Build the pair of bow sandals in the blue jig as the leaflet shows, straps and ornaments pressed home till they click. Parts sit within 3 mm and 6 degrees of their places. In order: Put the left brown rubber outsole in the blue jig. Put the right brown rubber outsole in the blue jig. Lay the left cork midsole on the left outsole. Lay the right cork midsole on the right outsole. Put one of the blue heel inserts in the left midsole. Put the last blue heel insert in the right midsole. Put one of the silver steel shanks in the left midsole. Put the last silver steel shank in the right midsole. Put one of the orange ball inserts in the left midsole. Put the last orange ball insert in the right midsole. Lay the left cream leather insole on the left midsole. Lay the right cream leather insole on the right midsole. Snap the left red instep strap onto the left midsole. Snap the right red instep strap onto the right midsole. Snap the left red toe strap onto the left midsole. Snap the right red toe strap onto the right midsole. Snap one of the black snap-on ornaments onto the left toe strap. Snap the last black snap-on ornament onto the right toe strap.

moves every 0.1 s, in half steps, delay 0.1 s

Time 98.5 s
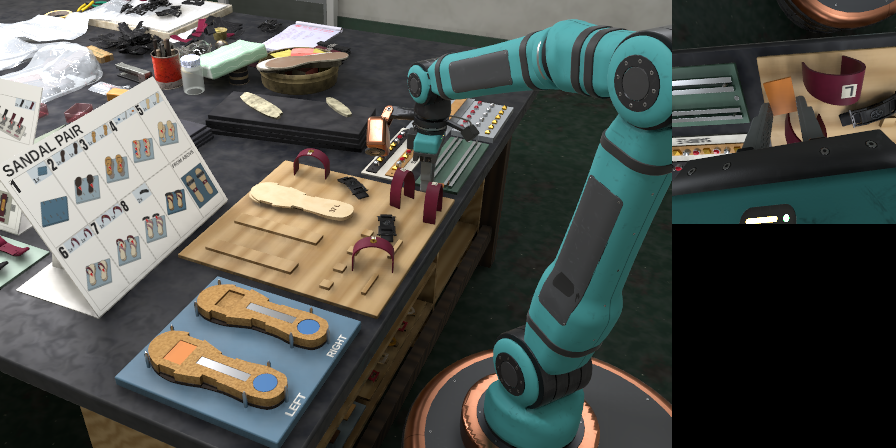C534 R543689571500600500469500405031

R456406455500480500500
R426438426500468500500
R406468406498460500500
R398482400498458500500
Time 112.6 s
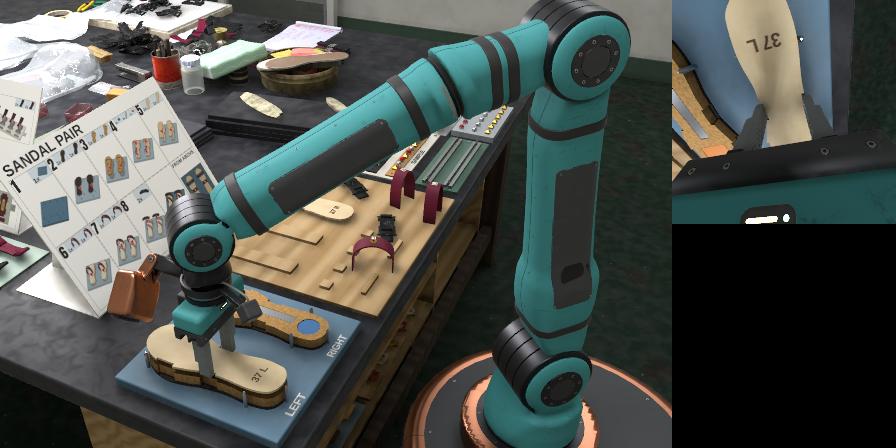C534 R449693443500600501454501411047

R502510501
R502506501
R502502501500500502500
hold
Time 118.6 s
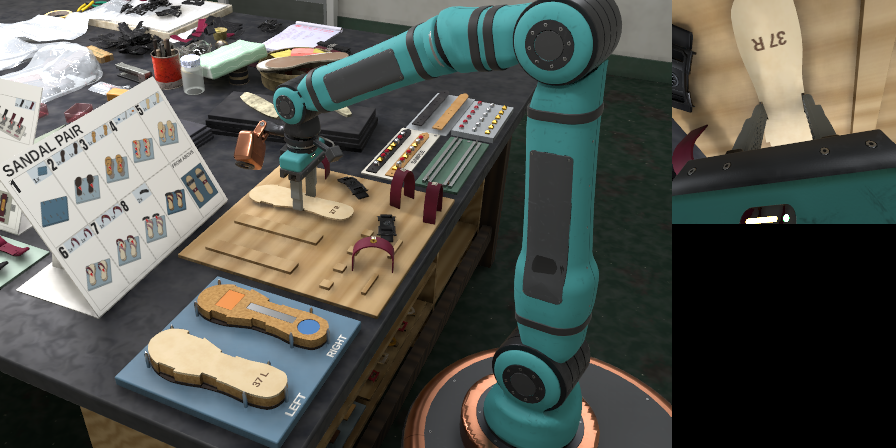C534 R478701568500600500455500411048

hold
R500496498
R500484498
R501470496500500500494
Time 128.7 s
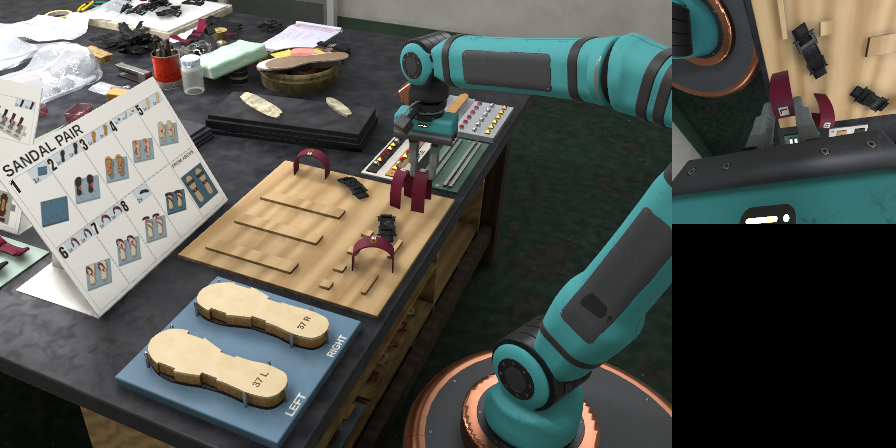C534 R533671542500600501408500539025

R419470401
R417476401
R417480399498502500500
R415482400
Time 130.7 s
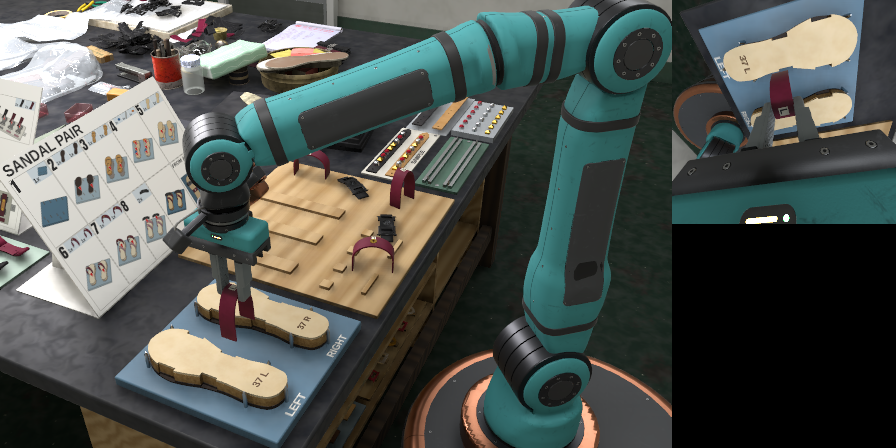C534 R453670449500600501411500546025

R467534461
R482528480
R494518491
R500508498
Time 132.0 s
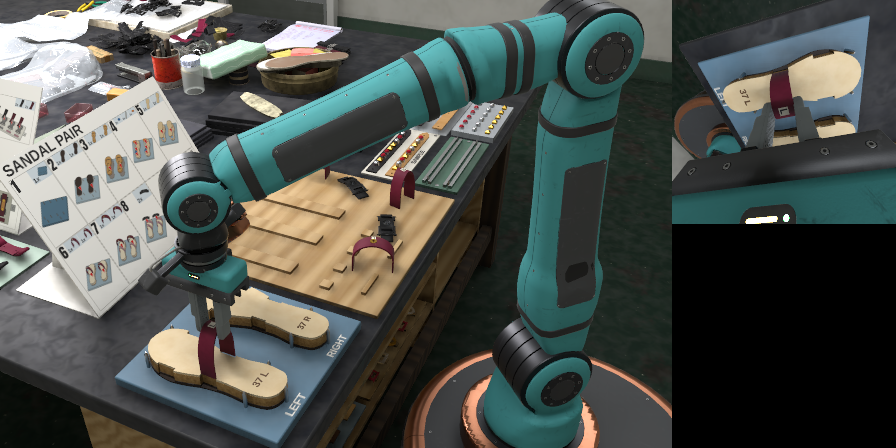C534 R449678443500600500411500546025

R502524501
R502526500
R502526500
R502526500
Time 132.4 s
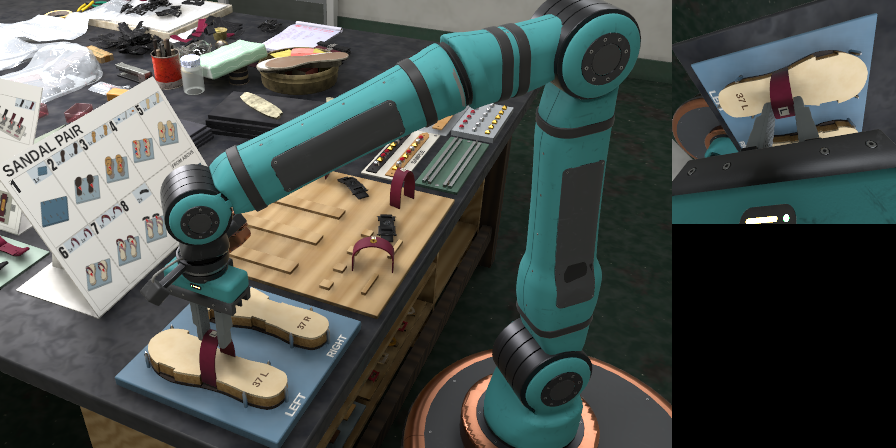C534 R448683443500600500411500546025

R502524501
R502530501
R502532501500500500500
R502530501
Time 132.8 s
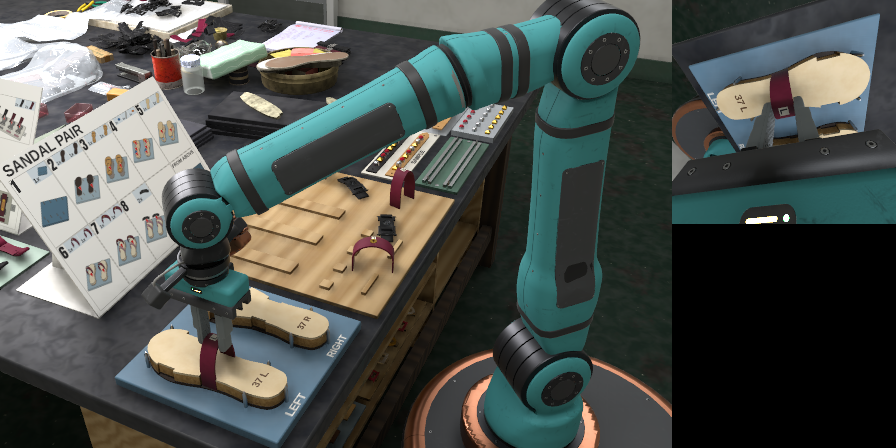C534 R448684443499600500411499546026

R502518501
R502506501
R502496501
R502490501
hold
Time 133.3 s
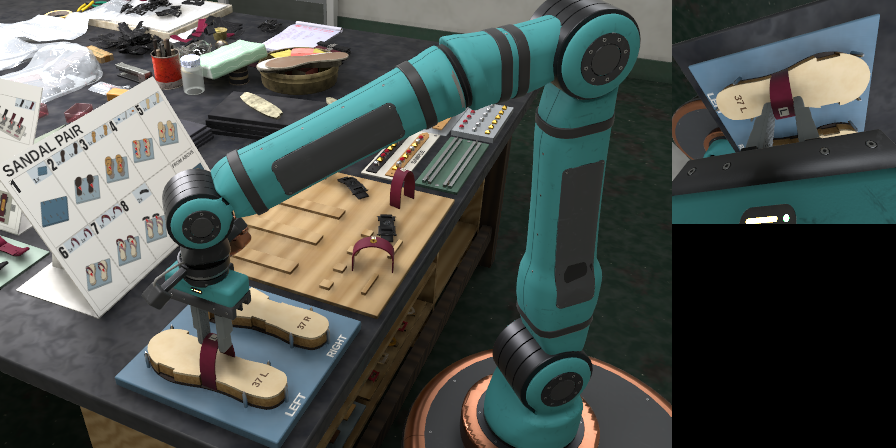C534 R448684443499600500411500546025

R504490501
hold
hold
hold
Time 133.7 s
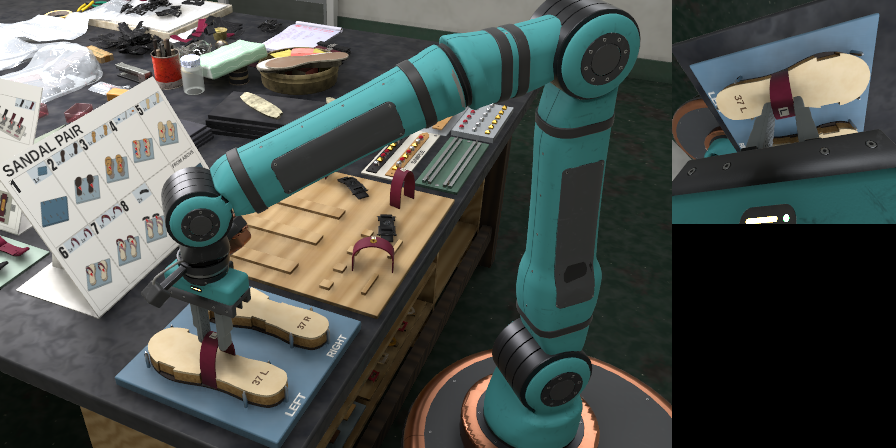C534 R449683443500600500411500546025

R502500500
R502506500500500500510
R502506500500500500508
hold
hold
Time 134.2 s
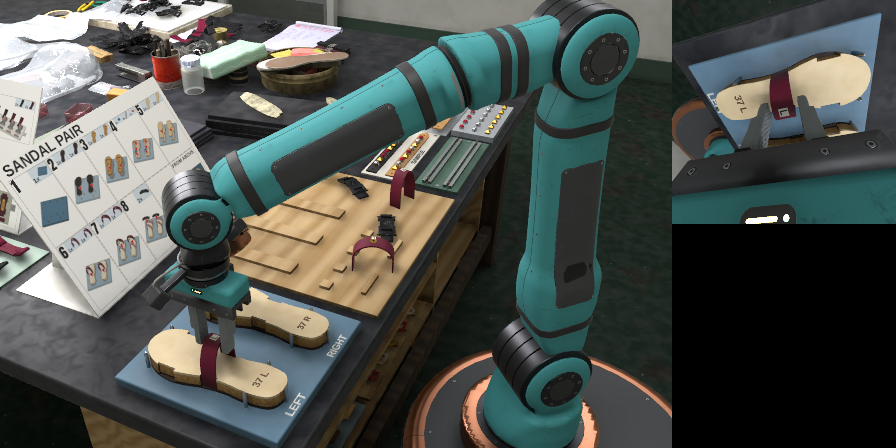C534 R449684443500600500411500546033

R502494501
R502478501
R503460505500500502509
R516448523500502502500
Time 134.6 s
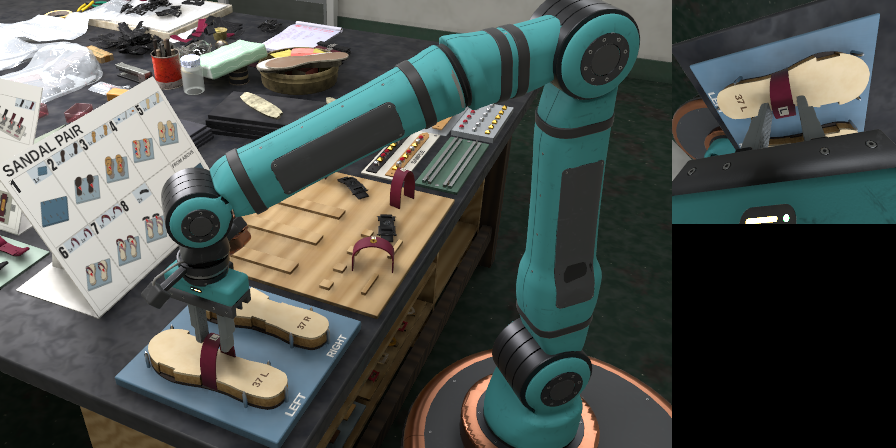C534 R449681443500600500411500546041

R530448546
R550456576500504500500
R564464599500506500500
R574474615500506500500
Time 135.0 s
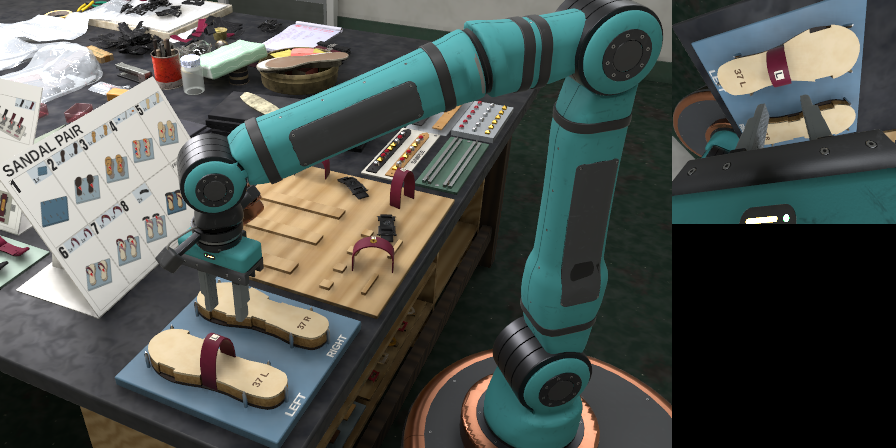C534 R456673455499600500412499548042

R580478620500506500500
R580484620500506500500
R580486620502506500500
R578490621502506500500
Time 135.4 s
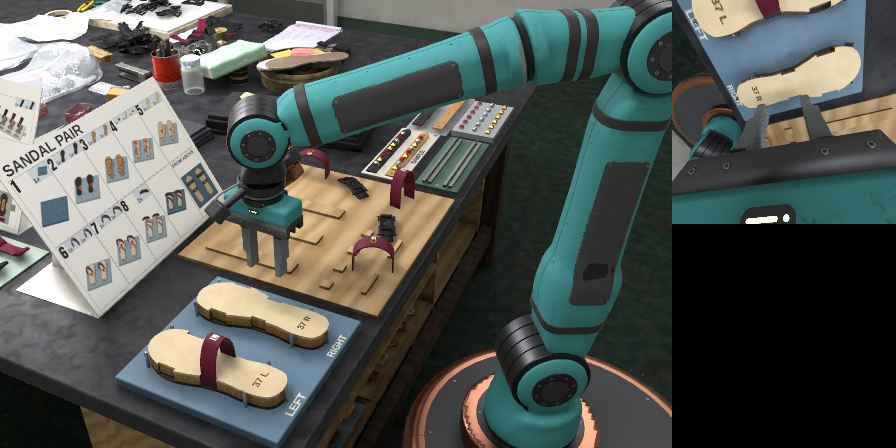C534 R470670476499600499414499552042

R578492623501506498500
R578494623501508498500
R578496623504508499500
R580496622504506499500
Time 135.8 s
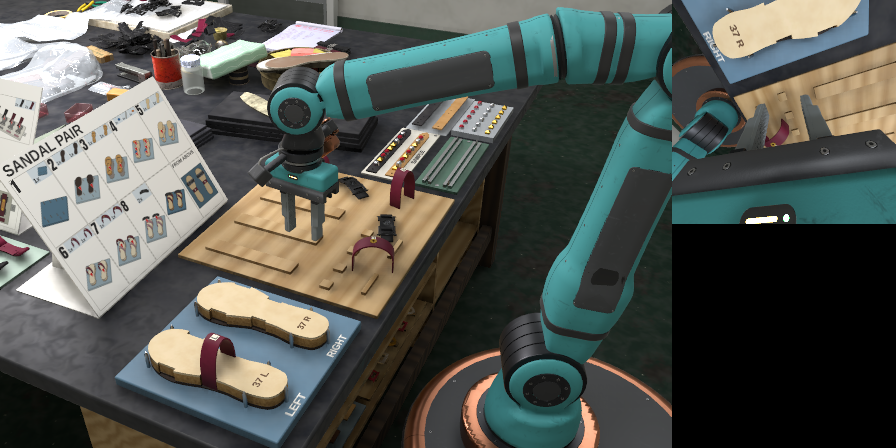C534 R484669498499600498417500555042

R580498622504506499500
R580498622502506500500
R578502621502506500500
R578502621502506500500
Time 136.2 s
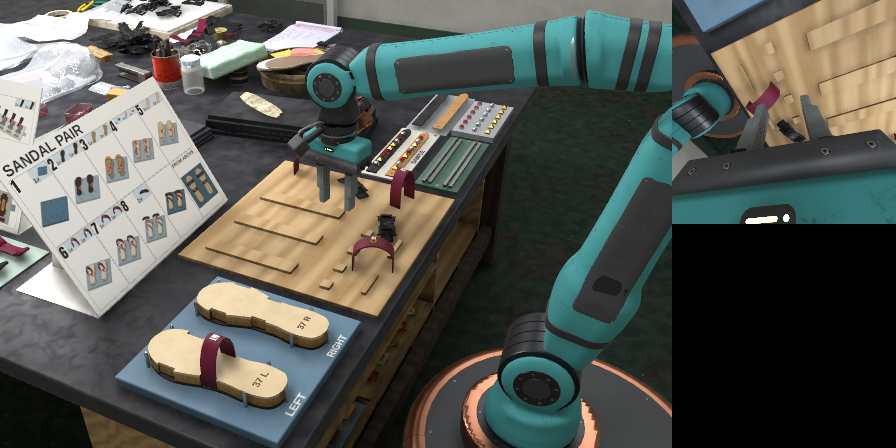C534 R498669520499600498419500558042

R578504621504506499500
R580506622503508497500
R580508622503508497500
R578512623
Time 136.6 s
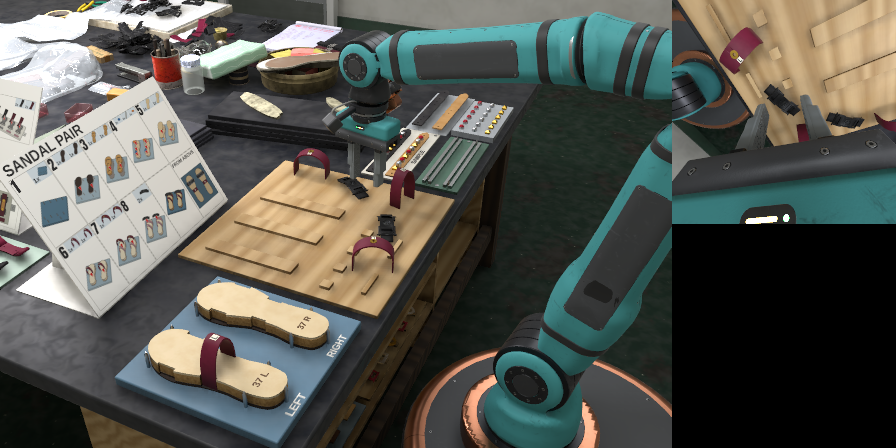C534 R512671542499600498421500562042

R578514621504506499500
R572518612504506499500
R564520597
R550522576501504498500
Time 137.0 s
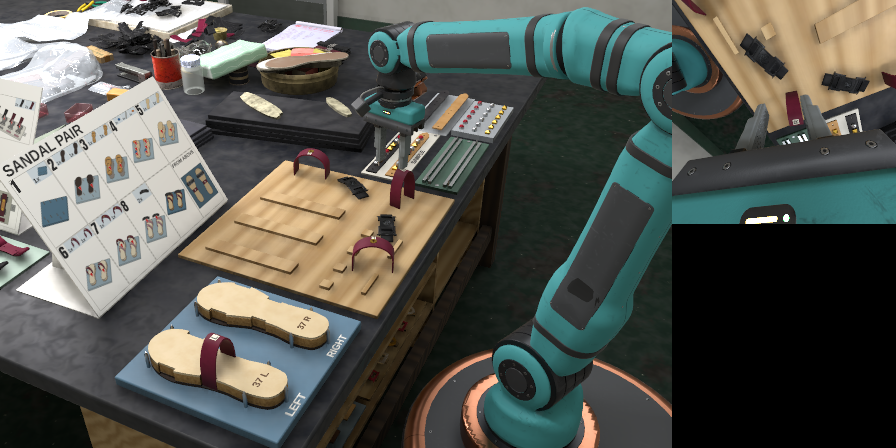C534 R525674562499600499424500565042

R537522557
R523520535
R513516519
R506510507
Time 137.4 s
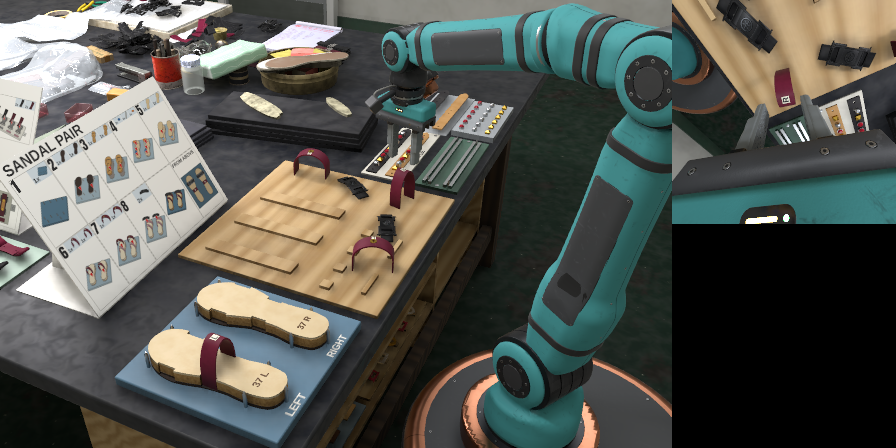C534 R530678570500600499424500565042

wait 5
R501498498
hold
hold
R500512498502502501500
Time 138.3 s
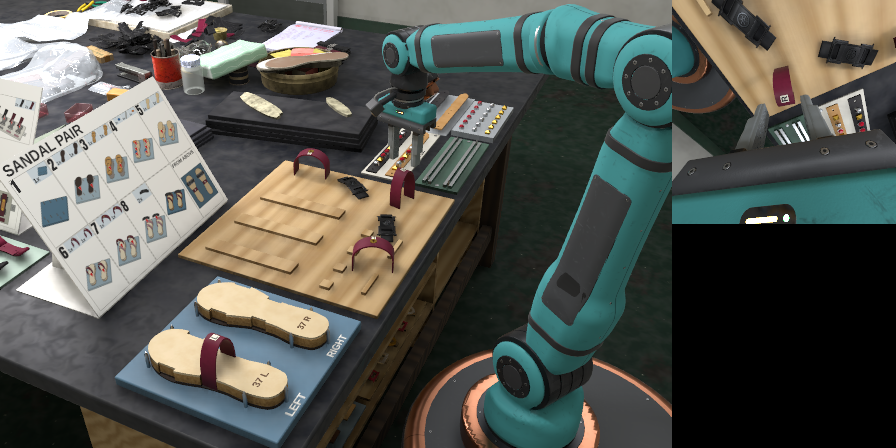C534 R530678570500600499424500565042

R500526498
R500536498
R500536498
R500526500
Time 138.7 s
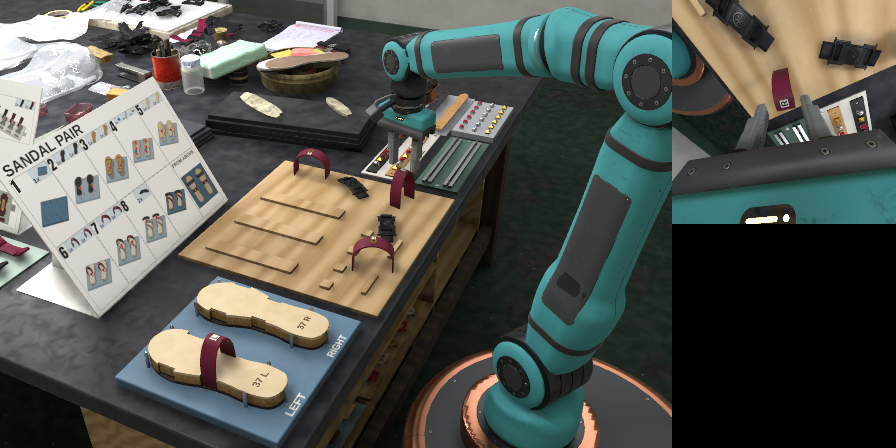C534 R530683570500600500425500566042

R502516500
hold
R501502498500500500460
R500498498500500500460
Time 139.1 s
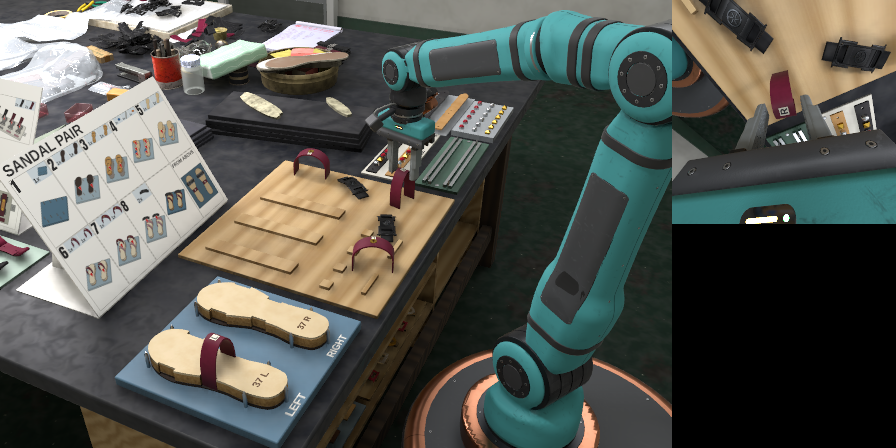C534 R530687570499600500425499566042

R500498498500500500461
hold
R502496500
R502484500
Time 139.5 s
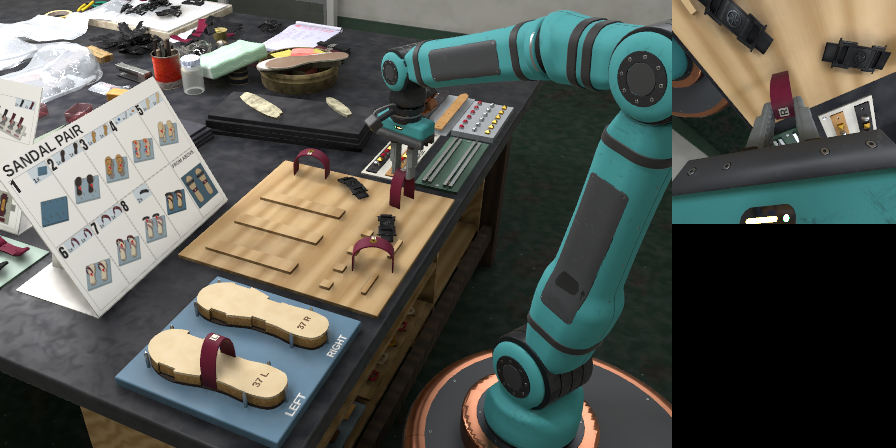C534 R530687570500600500425500566025

R501470496500498500500
R494450485500488500500
R484436471500474500500
R464438445500446500500
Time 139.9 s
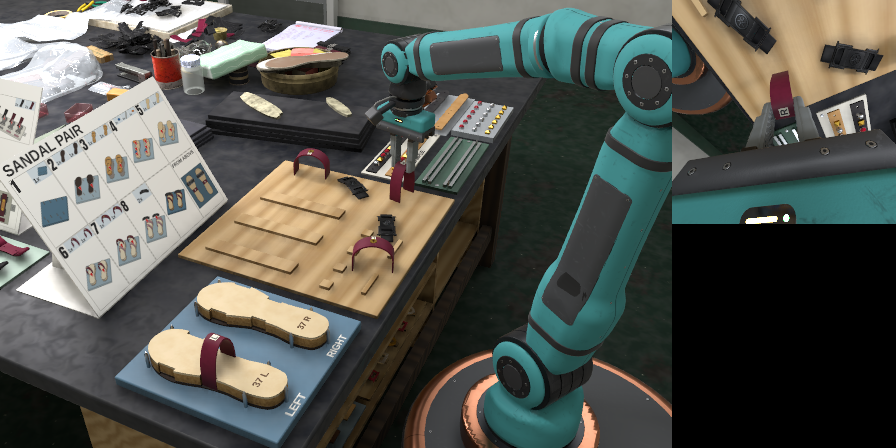C534 R529679568500600500421500561025

R447450421500420500500
R436462403500404500500
R433470399500400500500
R433478399498400500500
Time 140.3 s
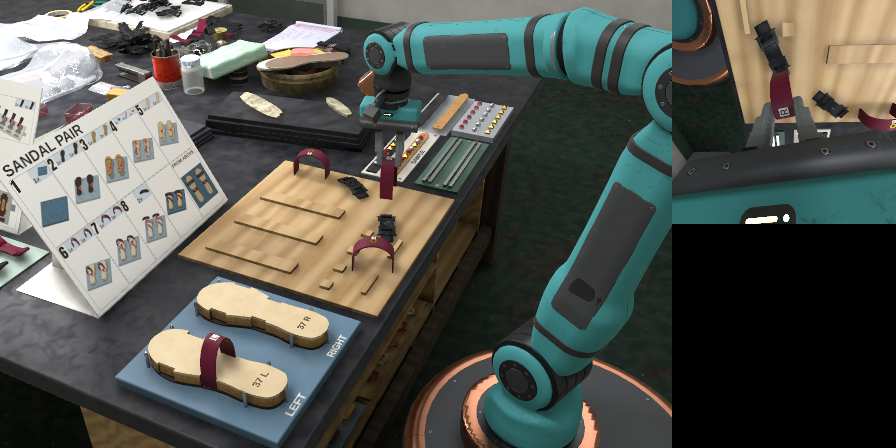C534 R518671553501600501401501510025

R433484399498400500500
R433488399496400501500
R433488397499400502500
R431490400499400502500
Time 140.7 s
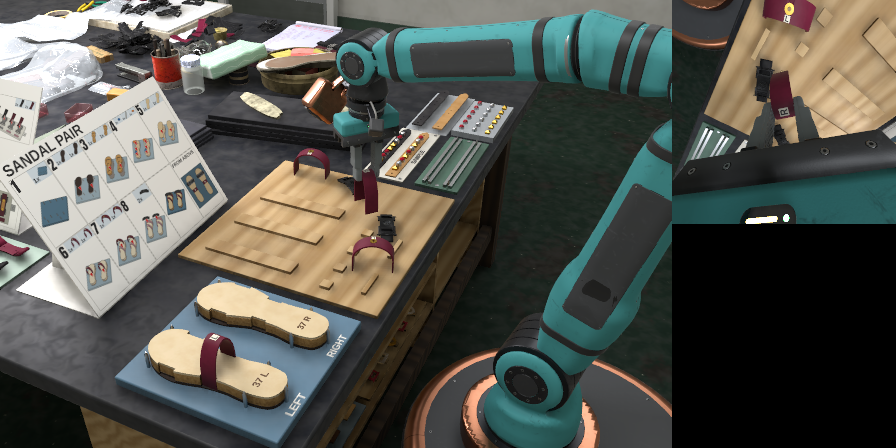C534 R506669535501600501414501449025

R433492397498400500500
R433496399496400501500
R433498399496398501500
R433500399498398500500
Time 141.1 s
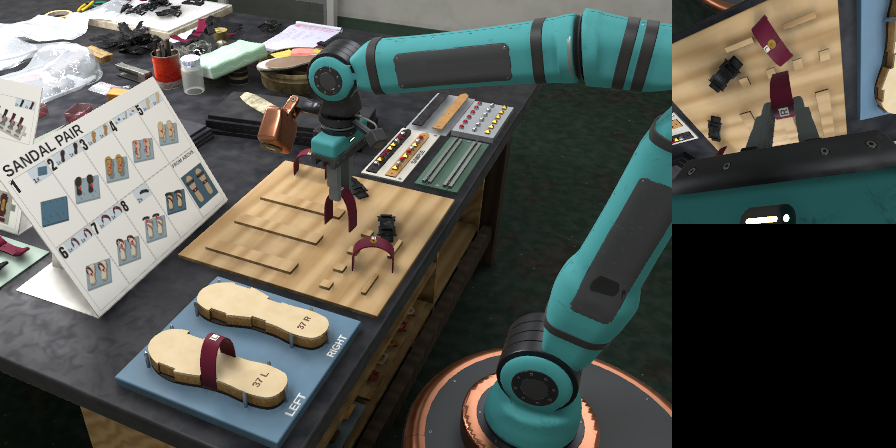C534 R493668517500600501461501408025

R431500398498400500500
R431502398498400500500
R431506400498400500500
R433510399498400500500
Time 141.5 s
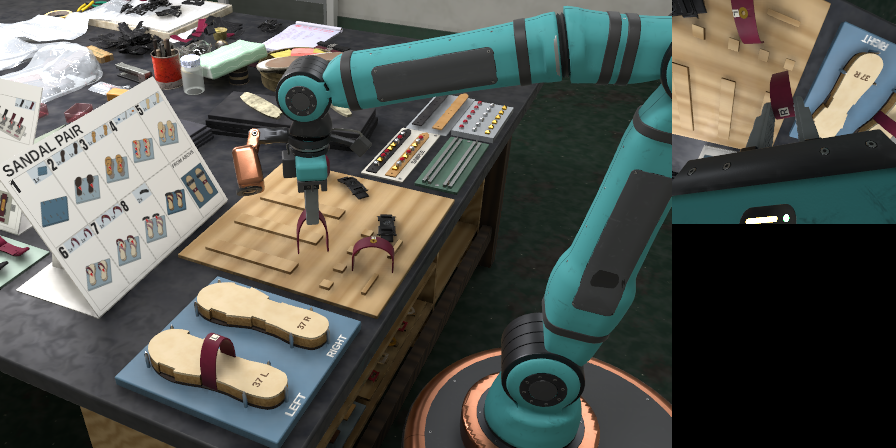C534 R481669498500600501524502403025

R434512401498400499500
R437516407498406499500
R444520415498416499500
R454522431498432500500
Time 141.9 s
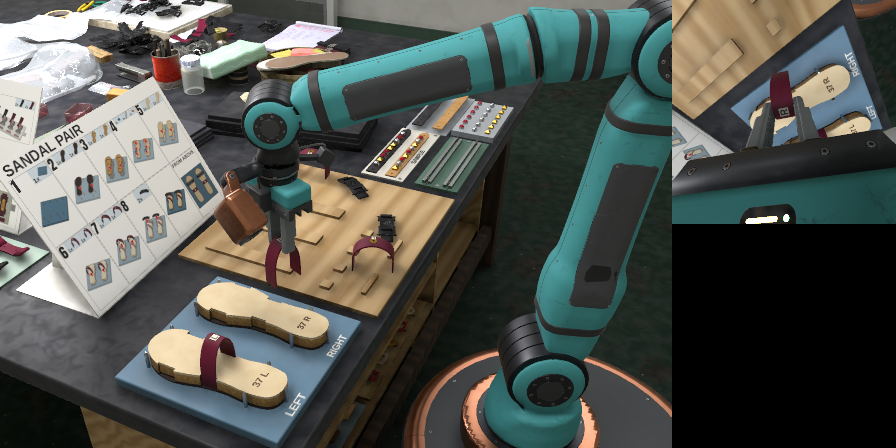C534 R469671482500600501574501433025

R466524449498450500500
R480522470498468500500
R490518484498482500500
R498510492
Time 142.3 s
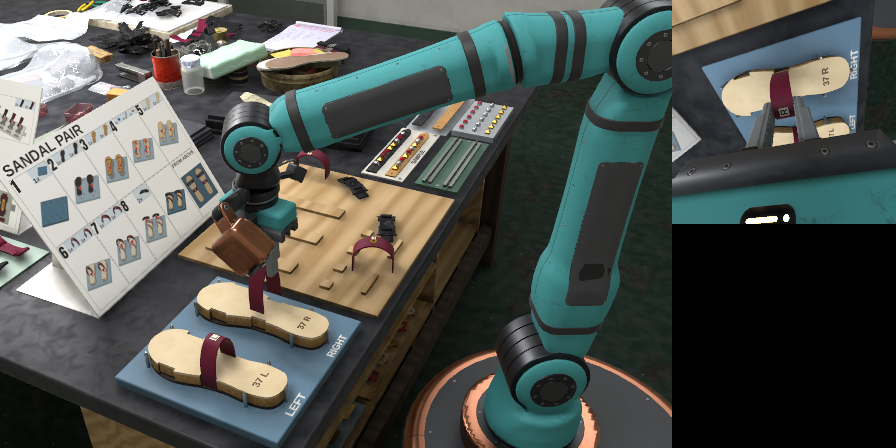C534 R464676475500600500588500453025

R501504498
hold
hold
hold
hold
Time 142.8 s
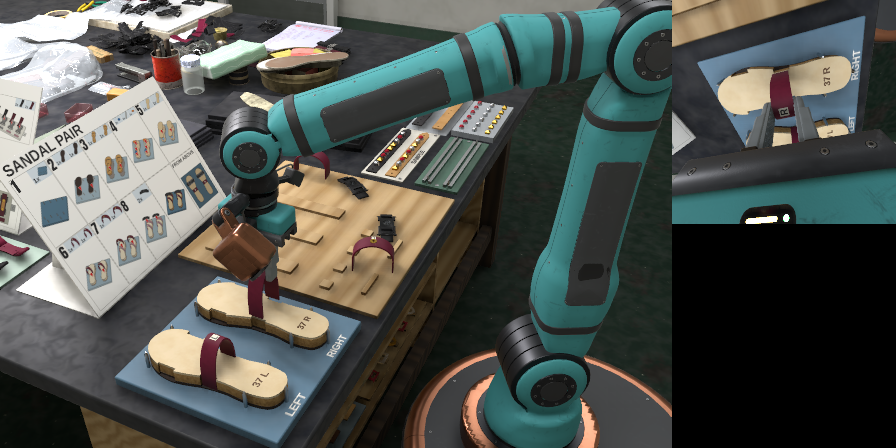C534 R464676474500600500589500454025

hold
R502496501
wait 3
R506502500
R508506500
R506508500
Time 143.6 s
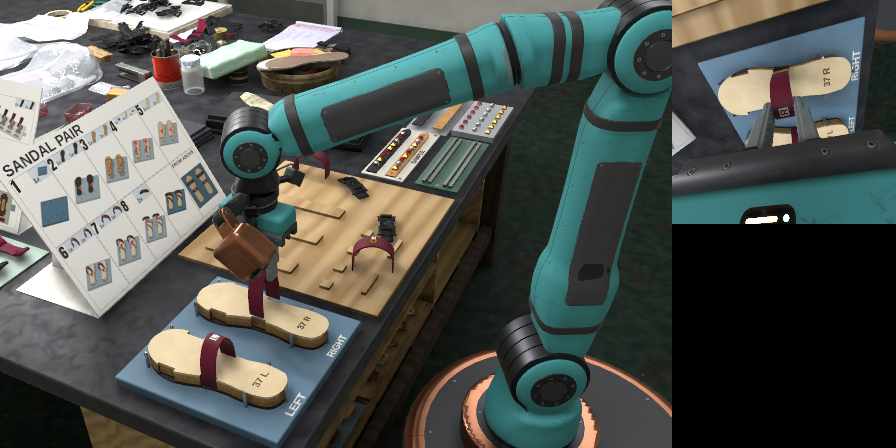C534 R465677474500600500589500454025

R504506499
R502512500
R502518500
R502524501
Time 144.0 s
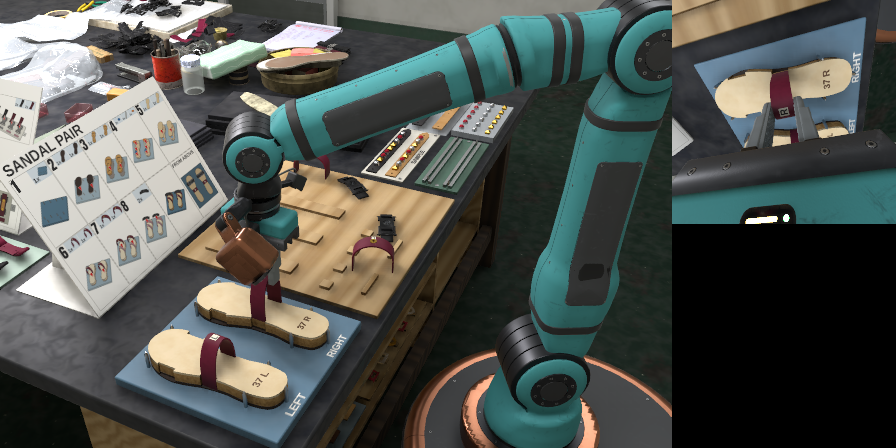C534 R465679474500600500589500454025

R502526501
R502526501
R502526500
R502524500502500500500
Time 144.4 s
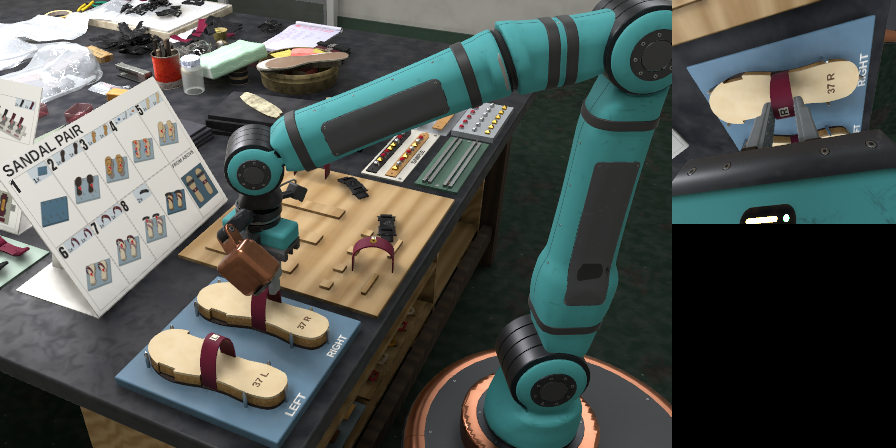C534 R465684474499600500589500454025

R502530500
R502530501
hold
R504518501
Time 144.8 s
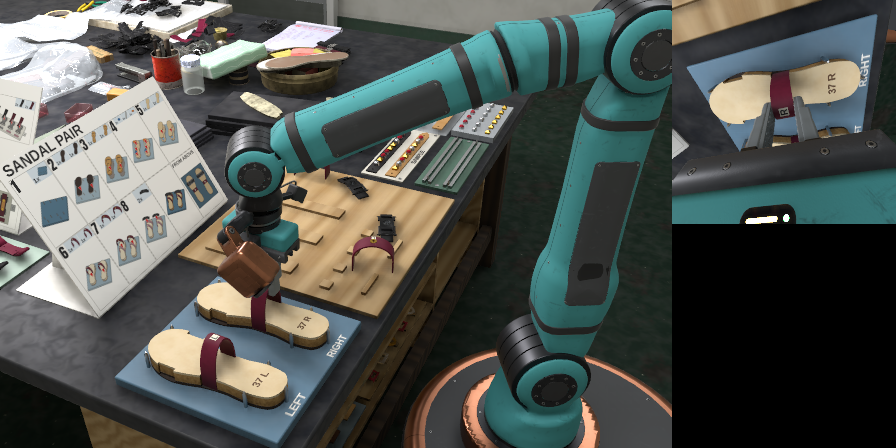C534 R465684474499600500589501454025

R504506501
R504498501
R504490501
hold
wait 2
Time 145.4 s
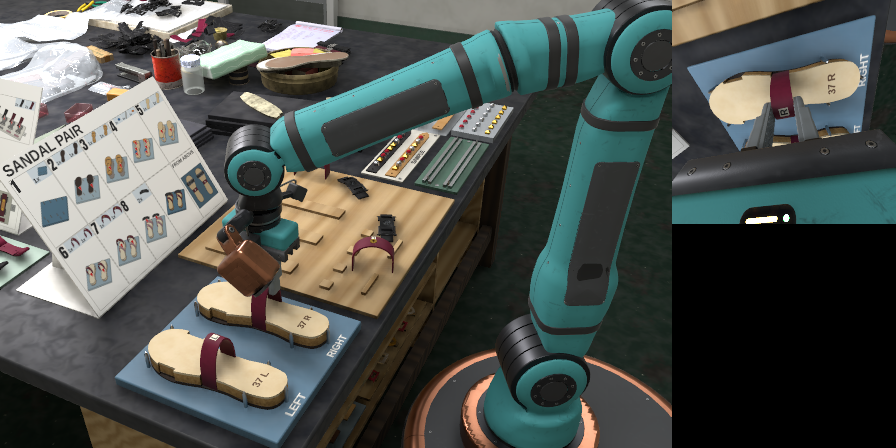C534 R465683474499600500589501454025

R502498500
R502502500500500500510
R502504500500500500508
R502498501
R502480501
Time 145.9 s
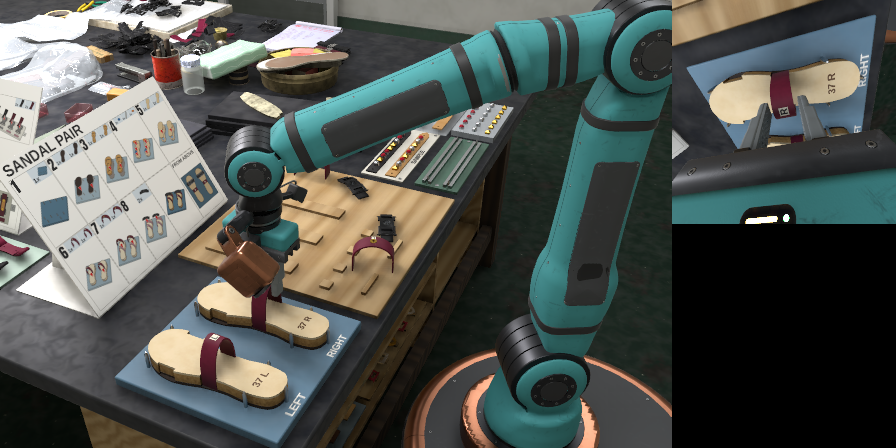C534 R465684474499600501589501454033

R505460503500502500513
R515446511500510500500
R531444523500522500500
R557452545500540500500
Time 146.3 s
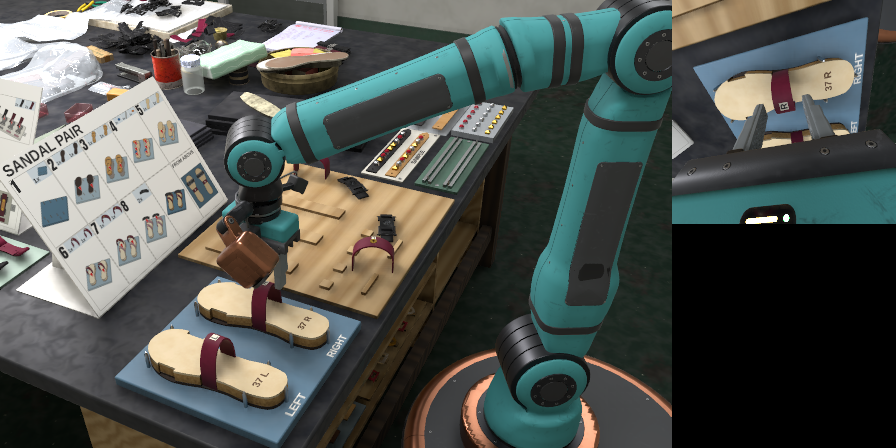C534 R466677475500600501587501451046

R578462565500558500500
R594474579500570500500
R602484584500574500500
R602496584500574500500
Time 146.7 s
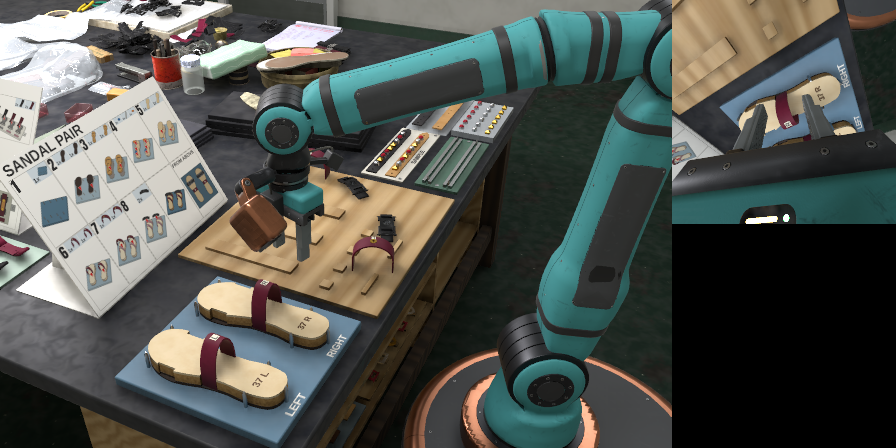C534 R480671487500600500564500423046

R602504584502574500500
R599514582502572500500
R596522579502570500500
R586530569502562500500
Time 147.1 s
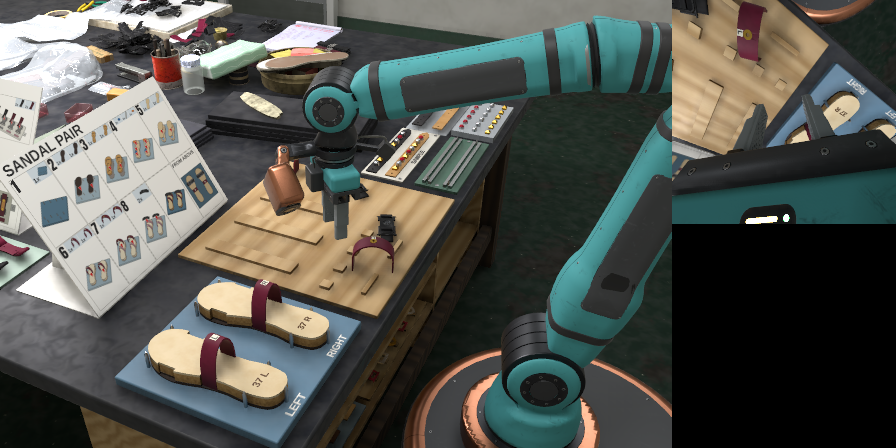C534 R498672502500600500522500403046

R572536558502552500500
R552536541502536500500
R534534527502524500500
R516528515502512500500
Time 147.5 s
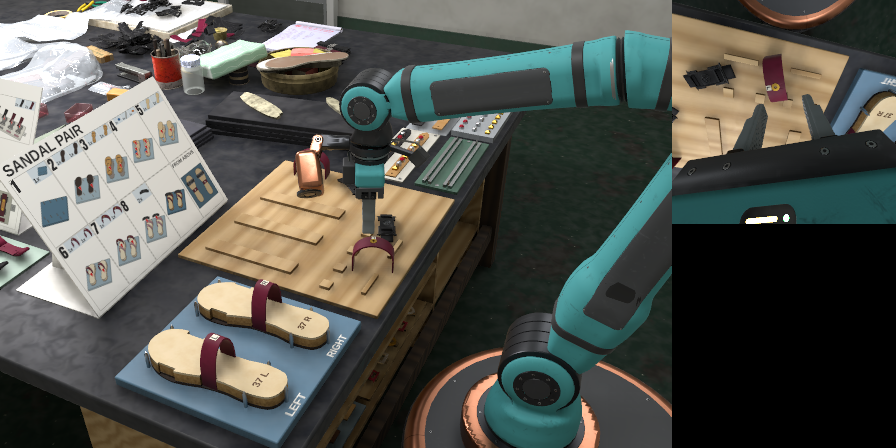C534 R510679512499600500492500400046

R508522506
hold
hold
hold
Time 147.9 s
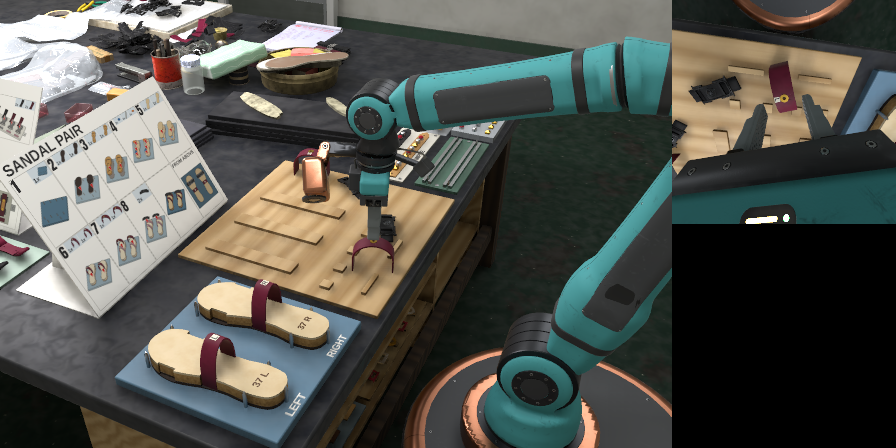C534 R511682513500600500488500401046

R500514500500502500500
R500528500
R500538500
R502538500
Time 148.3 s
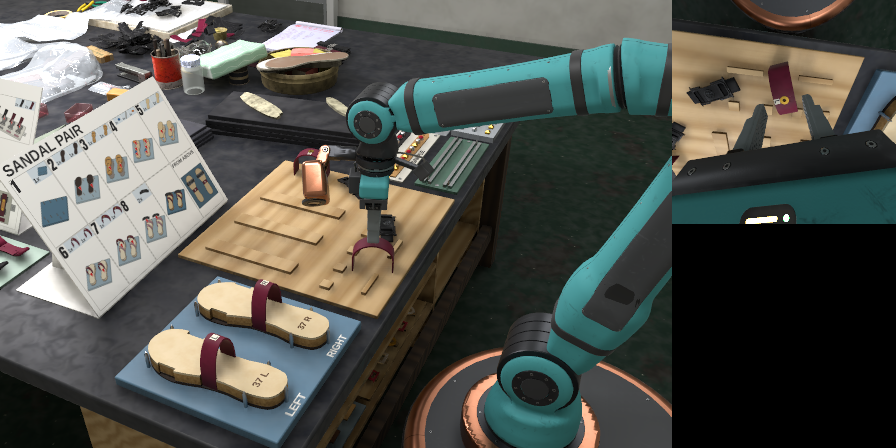C534 R511686513500600500487500401046

R502528500
R502518500
hold
R502502500500500500460
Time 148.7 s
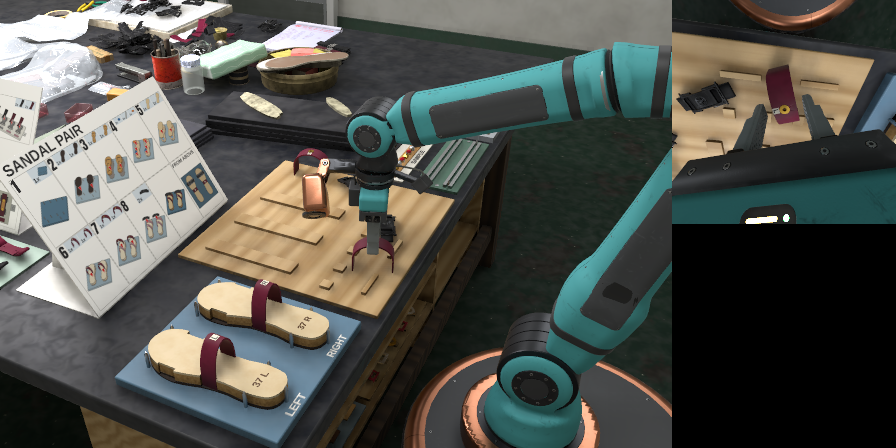C534 R511691513500600500487500401046

R502500500500500500460
R502498500500500500462
hold
hold
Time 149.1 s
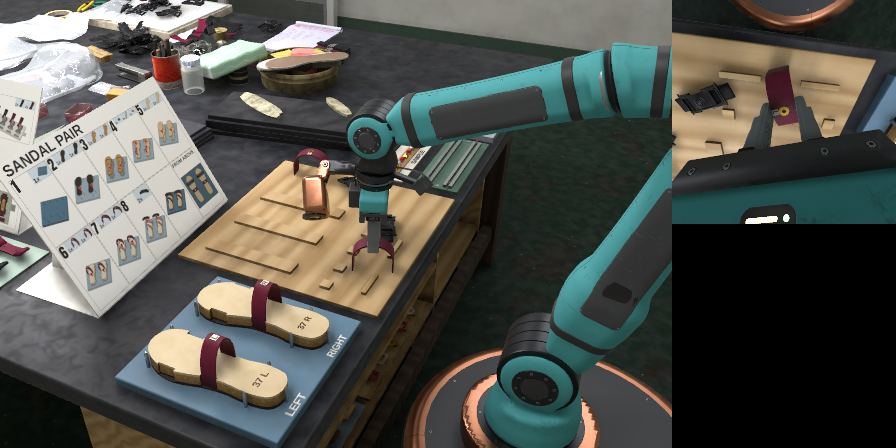C534 R511691513500600500487500401029

R501486498
R500470498
R492446492500506500500
R479428483500516500500
R451418461500534500500
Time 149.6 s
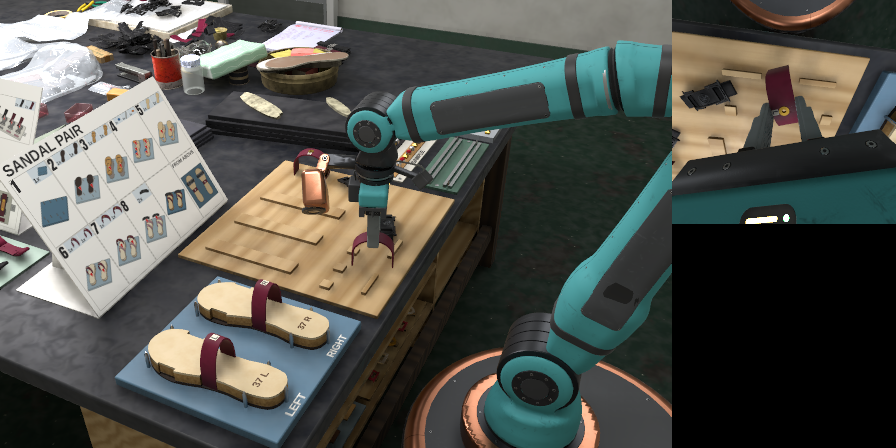C534 R510685513500600500485500401029

R427418440500552500500
R406428423498566500500
R396440415498574500500
R391454412498576500500
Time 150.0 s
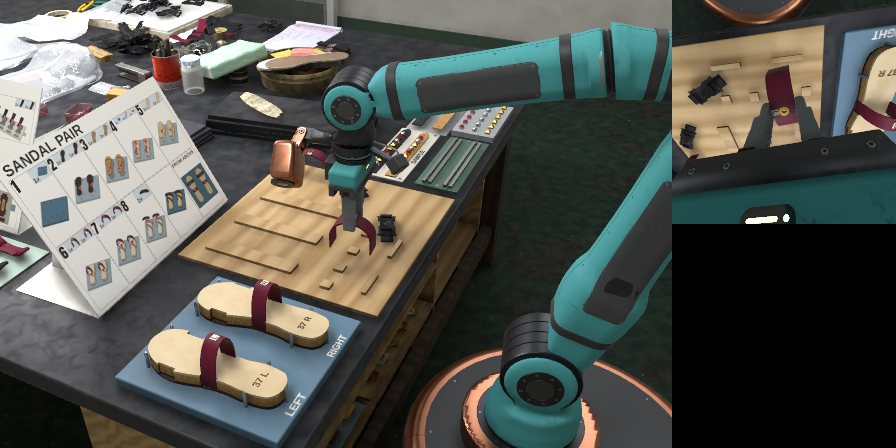C534 R497671502500600501454501411029

R389464411498578500500
R388472409499580502500
R388476407500582502500
R385484405500582500500
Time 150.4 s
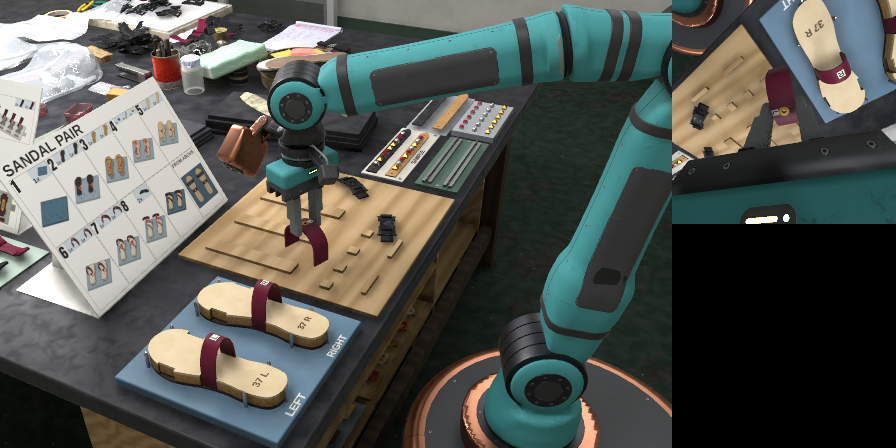C534 R476664486500600501417501444029

R386490407498582500500
R386498407498582500500
R386502407499580502500
R388514409499580502500
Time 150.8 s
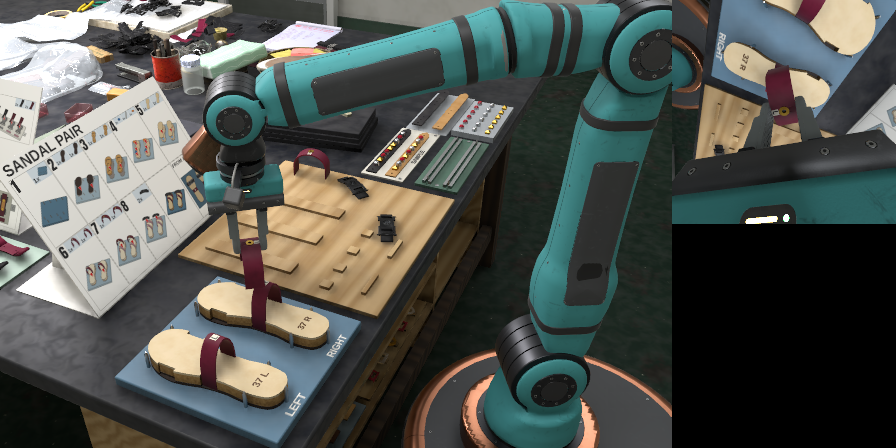C534 R455663469501600501400501493029

R391526412499578502500
R409548426498566500500
R430562443498550500500
R461566469498530500500
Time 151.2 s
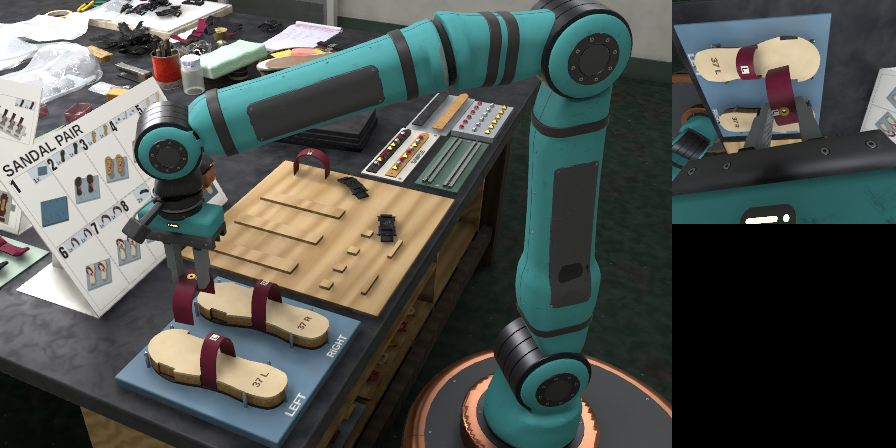C534 R436669454501600501408500538029

R487560489
R500544500
R502528501
hold
